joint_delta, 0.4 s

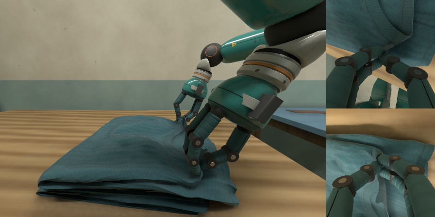R joints 86 82 -68 103 -77 59 -33, 529 -246 77, 15 37 -92, -31 -86 -40, 0, tips 0 -7 146, 12 4 148, -12 4 147. L joints 140 -8 -100 75 -68 90 -5, 313 -150 79, 19 44 -88, -29 -83 -48, 0, tips 0 6 146, 12 -5 147, -12 -4 148. Torso joints 412. Base. Head -22 14. Camera 186 -35 211, 90 -36 -24, -37 -93 0

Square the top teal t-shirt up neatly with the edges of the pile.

R500501501498502502497500t500518491i500484492m500487494 L500497503492502505490500t500482491i500514493m500515492 B500500500
